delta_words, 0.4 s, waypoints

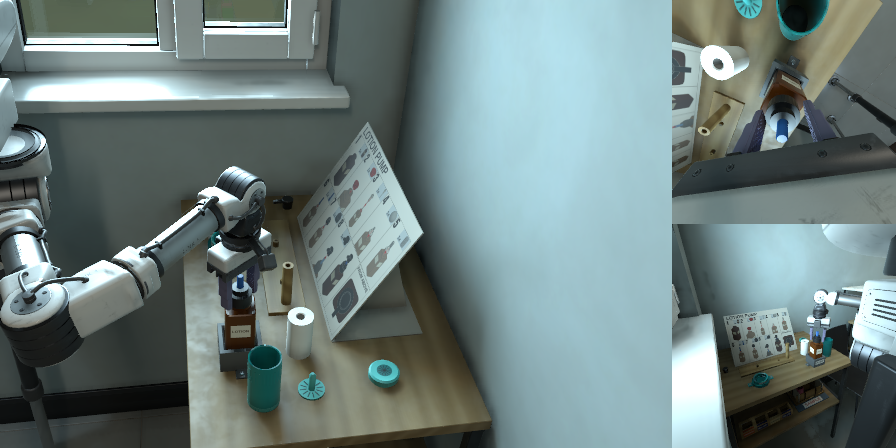R -102 875 962, -1 100 1, -63 0 -78, 53. Base. Camera 1034, 5 59 81, 100 -8 0

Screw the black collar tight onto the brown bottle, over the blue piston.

R right 0 ccw 17 close 16
